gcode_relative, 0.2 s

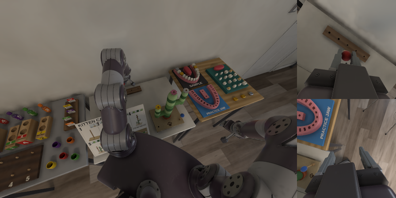R 410 -326 218, 40 -15 -90, -34 -94 1, 78. L 479 482 181, 14 36 -92, 93 -36 0, 31. Base. Head 25 57. Camera 6 30 889, 50 23 -84, 42 -91 0

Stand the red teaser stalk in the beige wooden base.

T2 G91 G1 X11.5 Y-42.2 Z18.0 A-0.1 B-0.4 C-3.0 S26.8
